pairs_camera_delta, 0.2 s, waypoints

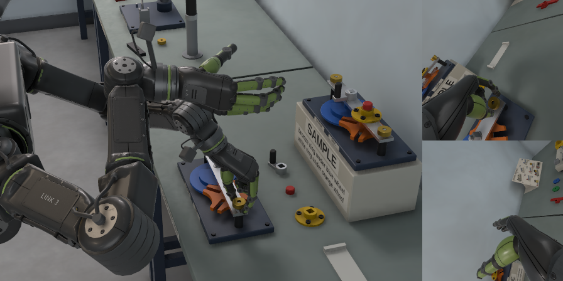R 73 -126 1195, 75 -40 53, 65 57 -50, 96, tips 15 -12 123, 21 106 124, 4 106 125, -13 107 122, -28 104 102. L 60 135 1528, 1 84 54, -97 -13 22, 7, tips -4 -32 124, 32 -63 125, 6 -44 70, -10 -42 62, -22 -41 56. Base. Camera 1027, -1 -84 -54

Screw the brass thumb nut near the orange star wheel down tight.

R: position x=-1 y=+0 z=+0 rotation rx=+0.0 ry=+0.1 rz=-0.1 | L: position x=+0 y=+0 z=+0 rotation rx=-0.1 ry=+0.1 rz=+0.0 grip=+12 thumb thumb_x=+16 thumb_y=+9 thumb_z=+0 index index_x=-15 index_y=-8 index_z=+0 middle middle_x=+0 middle_y=+0 middle_z=+0 ring ring_x=+0 ring_y=+0 ring_z=-1 little little_x=+0 little_y=+0 little_z=+0 | base forward=+0 left=+0 turn_left=+0.0
